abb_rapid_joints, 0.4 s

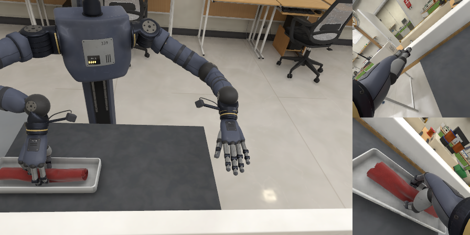R joints 88 59 -96 119 -132 79 -95, 532 -259 26, 0 0 -100, 95 -32 0, 43, tips 15 18 124, 24 76 125, 6 76 125, -10 41 64, -22 40 57. L joints 55 47 -40 83 62 -51 2, 703 298 80, 32 -12 -94, -88 32 -34, 28, tips 56 -104 74, 27 -144 97, 4 -150 106, -17 -142 102, -40 -123 85. Torso joints 616. Base. Camera 1142 -124 739, -68 35 -65, 38 92 9
T_ROB_R: MoveAbsJ [88.2,58.5,-96.4,118.6,-131.6,78.6,-95.0], vmax, fine, tool0;
T_ROB_R: g_MoveTo 42.6;
T_ROB_R: Set_thumb [14.9,18.1,124.3];
T_ROB_R: Set_index [23.9,75.7,125.4];
T_ROB_R: Set_middle [6.2,75.7,125.5];
T_ROB_R: Set_ring [-10.2,40.6,63.7];
T_ROB_R: Set_little [-21.6,39.9,56.7];
T_ROB_L: MoveAbsJ [54.5,47.5,-40.0,83.3,61.6,-50.7,1.8], vmax, fine, tool0;
T_ROB_L: g_MoveTo 27.7;
T_ROB_L: Set_thumb [56.0,-104.1,73.9];
T_ROB_L: Set_index [26.7,-143.6,96.9];
T_ROB_L: Set_middle [4.4,-149.9,106.4];
T_ROB_L: Set_ring [-17.3,-141.7,101.6];
T_ROB_L: Set_little [-39.6,-123.1,84.8];
Set_torso [615.7];
Set_base [0.0,0.0,0.0];

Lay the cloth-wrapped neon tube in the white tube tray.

T_ROB_R: MoveAbsJ [88.4,58.6,-96.2,118.6,-131.4,78.8,-95.1], vmax, fine, tool0;
T_ROB_R: g_MoveTo 46.0;
T_ROB_R: Set_thumb [14.6,15.5,124.0];
T_ROB_R: Set_index [23.8,77.2,125.4];
T_ROB_R: Set_middle [6.5,77.2,125.6];
T_ROB_R: Set_ring [-10.1,39.9,66.2];
T_ROB_R: Set_little [-20.8,38.9,59.5];
T_ROB_L: Set_thumb [56.1,-104.5,74.1];
T_ROB_L: Set_index [26.6,-143.1,96.9];
T_ROB_L: Set_middle [4.4,-153.2,102.2];
T_ROB_L: Set_ring [-17.2,-144.8,97.5];
